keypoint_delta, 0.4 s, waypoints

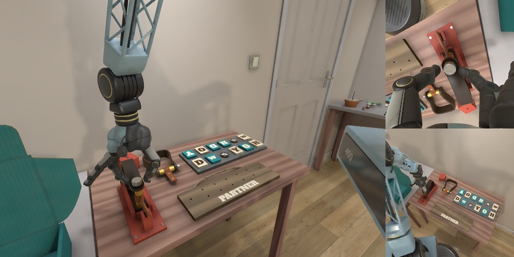R -177 345 465, 0 100 1, -100 0 -7, 40, tips 0 -33 176, 30 125 156, 0 31 178, -30 125 157. Camera 497, -1 38 93, 100 2 0

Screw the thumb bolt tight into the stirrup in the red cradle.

R500500499496500499507501501t500506500i500500500m500495501r500500500
